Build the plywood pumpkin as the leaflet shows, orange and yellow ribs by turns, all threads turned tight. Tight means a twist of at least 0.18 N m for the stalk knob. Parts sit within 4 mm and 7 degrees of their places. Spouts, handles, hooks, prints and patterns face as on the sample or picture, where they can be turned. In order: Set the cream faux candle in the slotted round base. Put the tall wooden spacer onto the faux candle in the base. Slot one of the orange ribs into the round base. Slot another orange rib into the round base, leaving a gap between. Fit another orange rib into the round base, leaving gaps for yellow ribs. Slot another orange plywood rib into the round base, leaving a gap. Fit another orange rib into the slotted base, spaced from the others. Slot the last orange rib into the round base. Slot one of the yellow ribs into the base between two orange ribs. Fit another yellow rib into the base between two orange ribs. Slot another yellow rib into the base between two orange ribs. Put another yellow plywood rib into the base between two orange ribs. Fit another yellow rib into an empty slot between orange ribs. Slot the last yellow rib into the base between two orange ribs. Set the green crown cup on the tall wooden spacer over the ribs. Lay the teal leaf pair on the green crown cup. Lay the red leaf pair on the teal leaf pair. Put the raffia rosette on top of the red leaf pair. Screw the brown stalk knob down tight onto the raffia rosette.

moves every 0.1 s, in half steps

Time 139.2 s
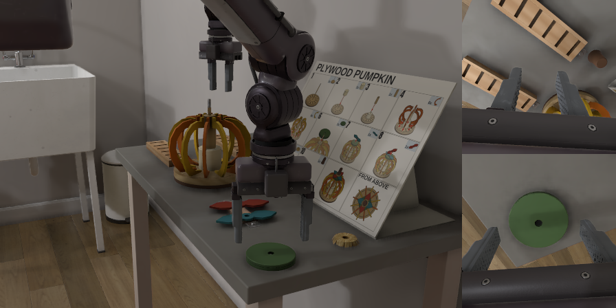C516 R516586434501600500600499507094e478472386 L492551596500600500587500451040e422459606

L508498542500444500500e511494491
L506498527500464500500e509496492
L501498511500482500500
hold
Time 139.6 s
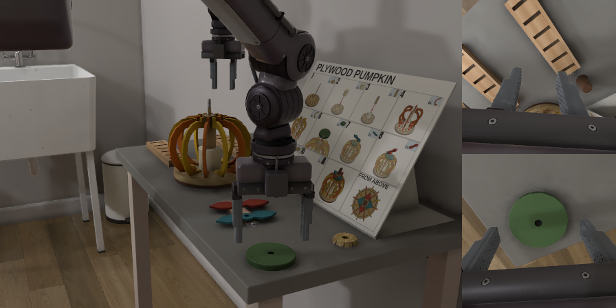C516 R516586434501600500600499507094e478472386 L494551601500600500596500473040e423458606

hold
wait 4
L496500499
hold
hold
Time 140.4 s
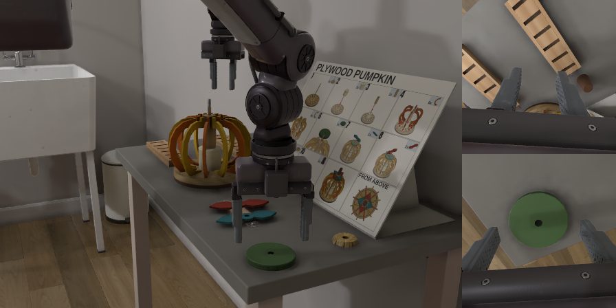C516 R516586434501600500600499507094e478472386 L493551601500600500596500472040e423458606

hold
R497514500
R497528500e515514516
R497534500e515518516
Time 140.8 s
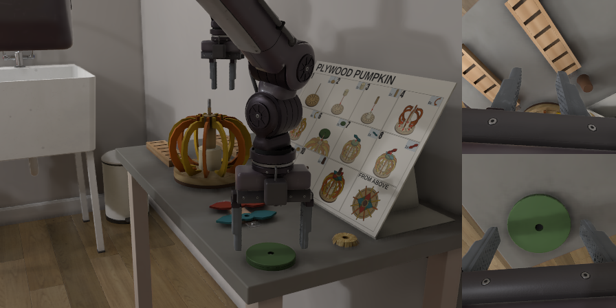C516 R516590434500600500600500507094e480473387 L493551601500600500596500472040e423458606

R499530499500500500475
R497516500
hold
L497498500
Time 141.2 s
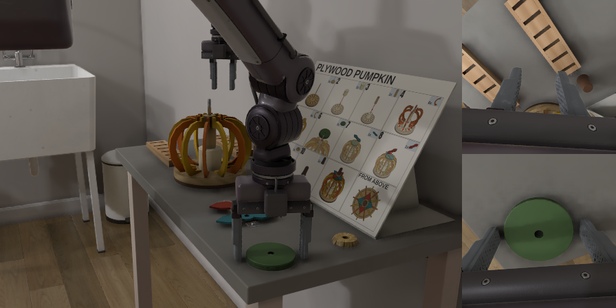C516 R516593434500600500600500507092e481475389 L493551601500600500596500472040e423458606

R497498500
hold
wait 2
R499496501
R497484503
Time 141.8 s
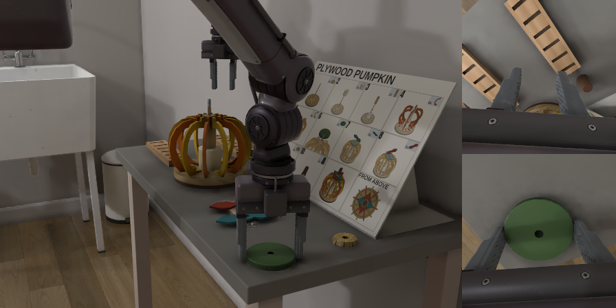C516 R516593434500600500600500507079e481475389 L494551601500600500596500472040e423458606

R495468512
R488456538
R479450569
R470446594
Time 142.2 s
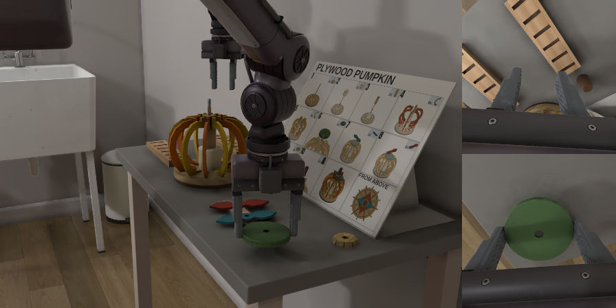C516 R513585442501600500600499507079e481474389 L493551600500600500596500472040e423458606

R469444608
R466444611500498500500e555490565
R466442611e557484577
R467442610
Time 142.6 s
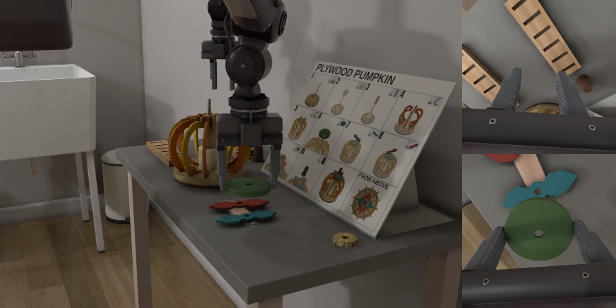C516 R508574463501600500600499508079e492471401 L494551601500600500596500472040e423458606

R466444611
R466444611e547476600 Le505504497
R466442611e541456608
R466442608e529436619
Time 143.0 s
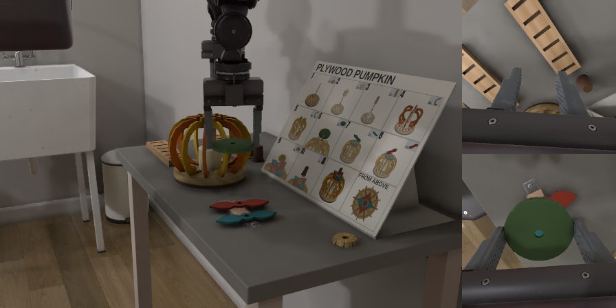C516 R500560491501600500600499508079e502465422 L494551601500600500596500472040e423458606

R466444608e515430622
R467444610500498500500e503440617
R467444610e490444614
R469444608e483458607
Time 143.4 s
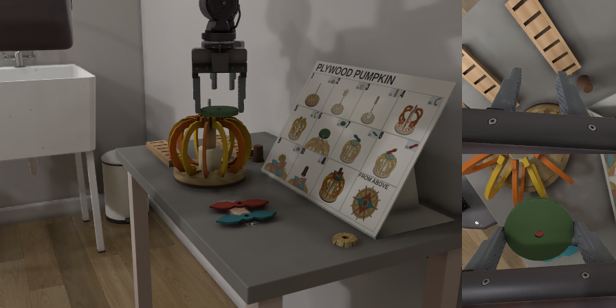C516 R493548515501600500600499508079e503451448 L493551601500600500596500472040e423458606

R468446603e475464601
R473466585e471468587
R481486564e477484565
R488510535
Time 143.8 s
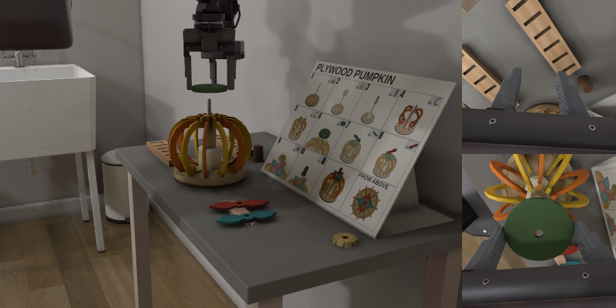C516 R487541535501600500600500509079e497444466 L493551601500600500596500472040e423458606

R496526510
R499520499
hold
hold
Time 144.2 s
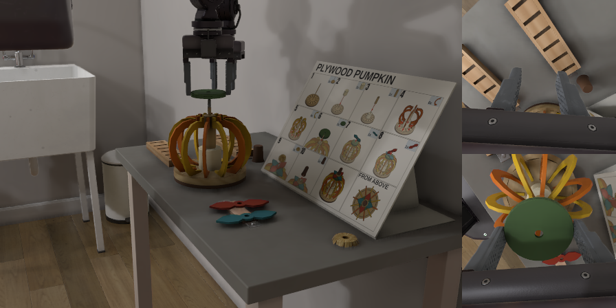C516 R486544536500600500600500508079e497447468 L494551601500600500596500472040e423458606

hold
R500500497
hold
R501502496
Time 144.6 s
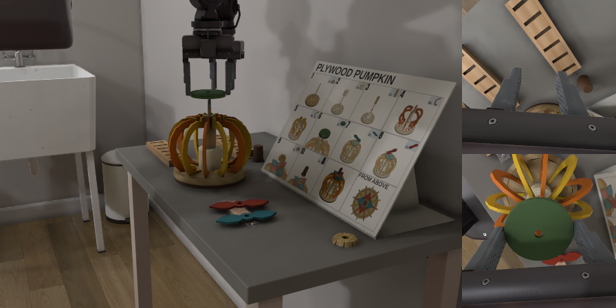C516 R486544537500600500600500509079e497447468 L493551601500600500596500472040e423458606

R504508496
R504516496
R500520497
R497530497
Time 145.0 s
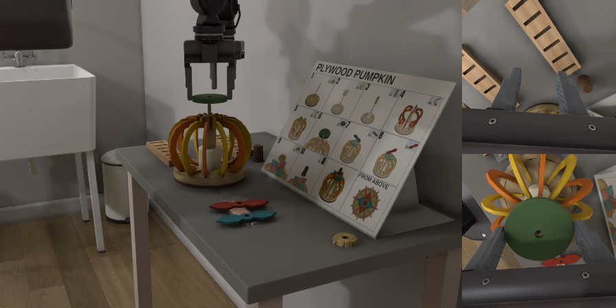C516 R487548536500600500600500509079e497448469 L493551601500600500596500472040e423458606

R498544496
R500542497500500500500
R500528497
R500514497
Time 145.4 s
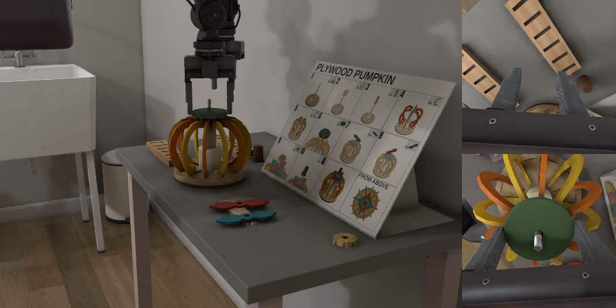C516 R487555536500600500600500509079e498453471 L493551601500600500596500472040e423458606

hold
hold
hold
hold
hold
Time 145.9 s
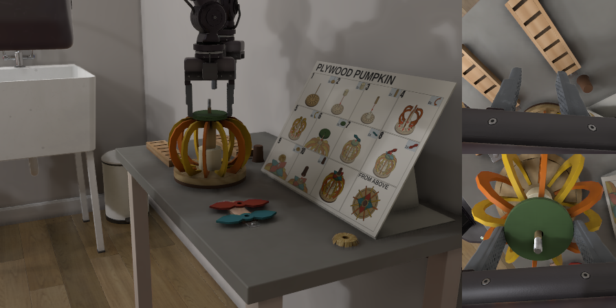C516 R487557536500600500600500508079e498454471 L493551601500600500596500472040e423458606

R498500496
hold
hold
hold
R498500496500500500511
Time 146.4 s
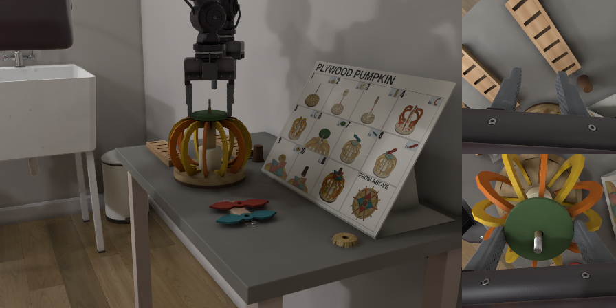C516 R487557536501600500600499509079e498454471 L493551601500600500596500472040e423458606

hold
hold
R500500497
hold
hold
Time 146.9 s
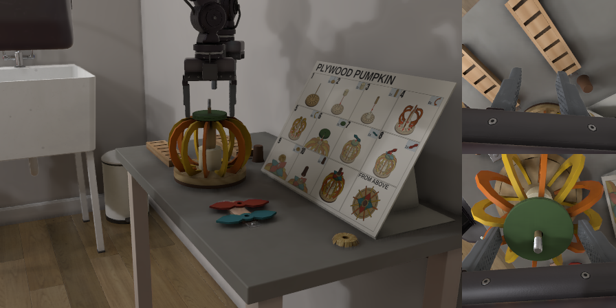C516 R487557536500600500600500509090e498454471 L493551601500600500596500472040e423458606

hold
R500490497
R500474497
R502460489500504500500
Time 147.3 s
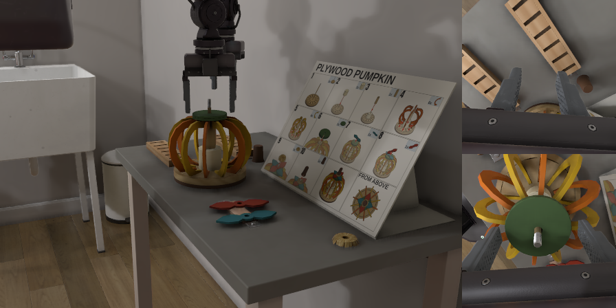C516 R487553536500600500600500508090e498452470 L493551601500600500596500472040e423458606

R506450476500512500460
R513466452500526500460
R521500425500540500460
R527528406500552500500e522518418
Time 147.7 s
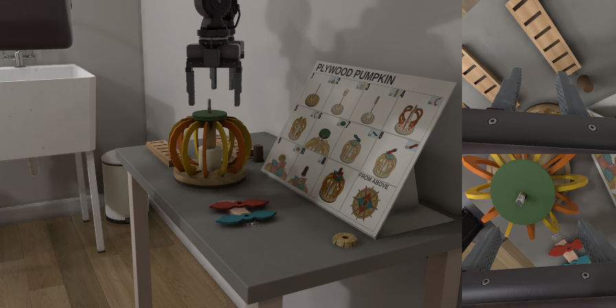C516 R491550524501600500599499485086e501450459 L493551601500600500596500472040e423458606

R530542396500558500500e517526414
R530546393500560500460e513532407
R530548393500560500500e507534402
R530548393501560501500e497532404
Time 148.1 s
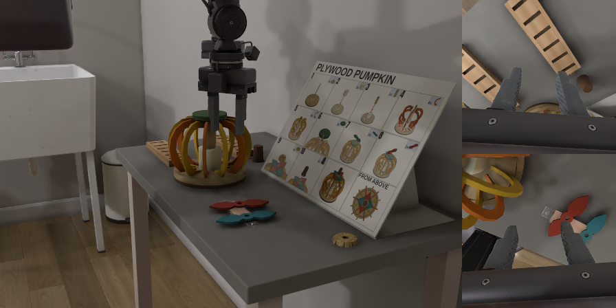C516 R498560501500600500582500442050e504456438 L493551601500600500596500472040e423458606

R530548393500558503500
R530546393499558501500
R530548396500560500500
R526558411500550500500e476546428
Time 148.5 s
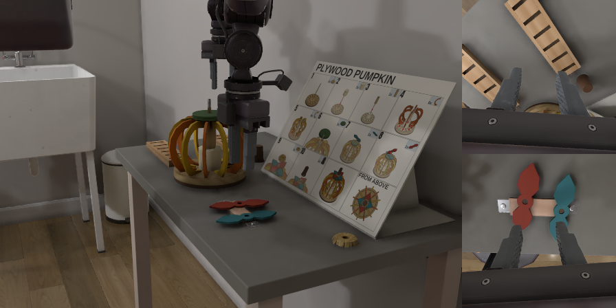C516 R505569481499600501553501415039e500463416 L493551601500600500596500472040e423458606

R519572434500536500500e485550457
R512566460499522499500
R503548484499510499500
R499526499
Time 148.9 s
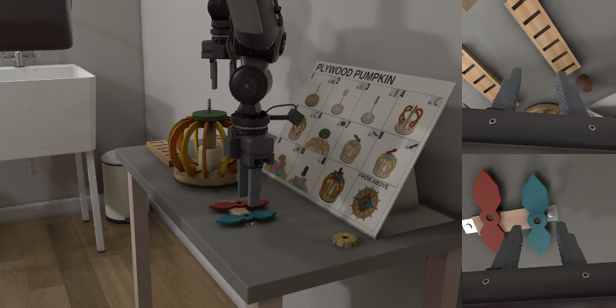C516 R508584470499600500535501406039e497471410 L494551601500600500596500472040e423458606

hold
hold
hold
hold
hold
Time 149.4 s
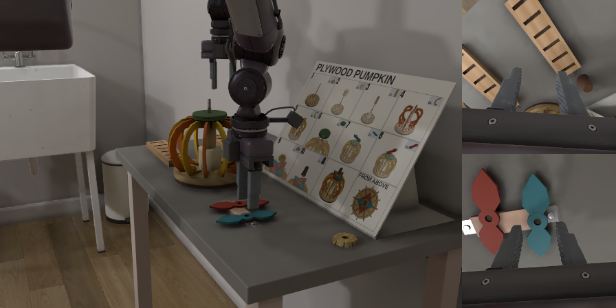C516 R508584471499600500536501407039e497472411 L493551601500600500596500472040e423458606

hold
R499498501
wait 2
R497500500
R497514500500500497500
R497526500501502496500
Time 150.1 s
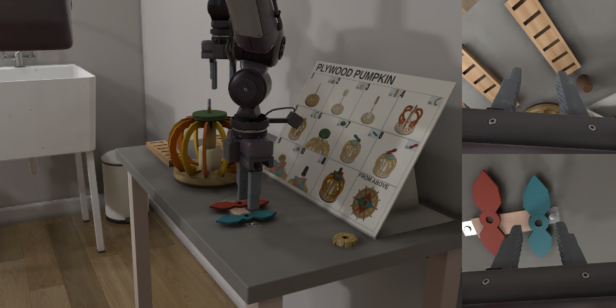C516 R508586471500600500536500407039e498472411 L493551601500600500596500472040e423458606

R497532500
R497530500500500497479
R497518500
hold
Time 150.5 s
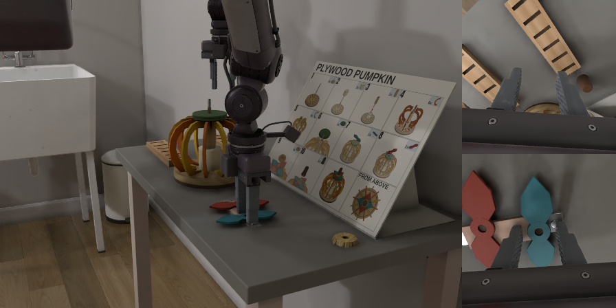C516 R507592471502600500535500406039e498475413 L494551601500600500596500472040e423458606

R499498499
hold
hold
R499496499
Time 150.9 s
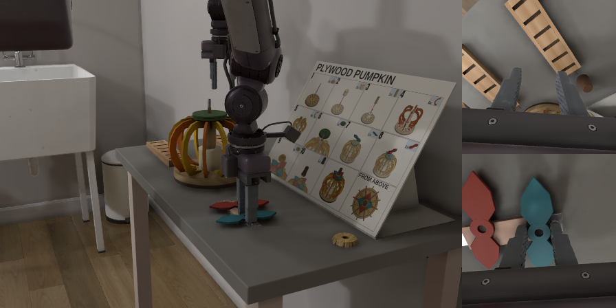C516 R507592471502600500535500406027e498475413 L493551601500600500596500472040e423458606

R499484501
R496466504500502500500
R491438519500508500500
R487418539500516500500
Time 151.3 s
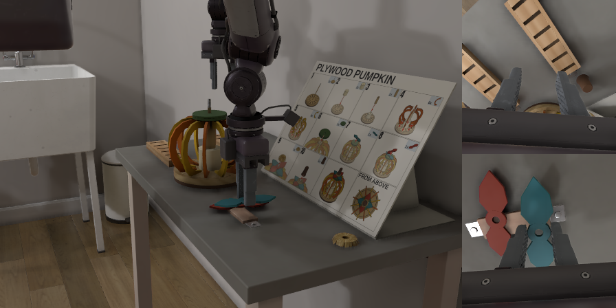C516 R507582474502600501531500405027e498473411 L494551601500600500596500472040e423458606

R480416565499528501500e518470543 Le507500495
R471426587499538501500e527474572
R468432600499542501500
R465434600500542500500
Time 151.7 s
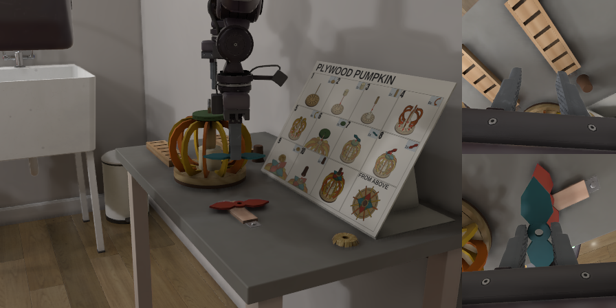C516 R501566493501600500503500400027e502467424 L494551601500600500596500472040e423458606

R465432600501544501500e516472594
R466432598501544501500e507442604
R468434600500544500500e497430606
R468434597500544500500e485438604
